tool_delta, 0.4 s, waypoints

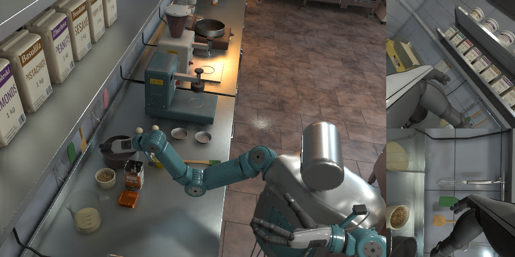R -246 980 1036, -36 68 64, -93 -19 -32, 96, tips 15 -9 124, 21 103 125, 4 104 125. L 239 664 515, -64 -1 76, 76 -7 64, 96, tips 15 12 123, 21 -106 124, 4 -106 125. Camera 1227, 4 63 77, 100 -7 0

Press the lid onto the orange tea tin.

R627460535537534526499t500500500i500500500m500500500 L500500500
